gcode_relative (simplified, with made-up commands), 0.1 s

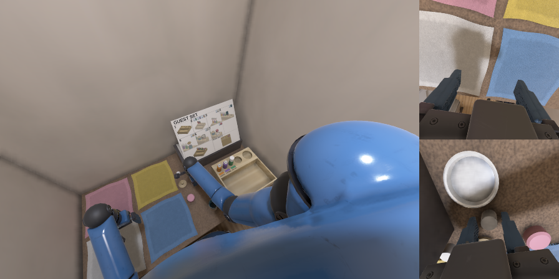R 483 -136 31, 0 0 -100, -100 0 0, 42. L 377 237 163, 0 0 -100, 1 -100 0, 94. Base. Camera 97 -37 927, 55 -31 -78, -49 -87 0

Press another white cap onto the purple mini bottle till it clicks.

T1 G91 G1 X-0.2 Y0.1 Z-4.1
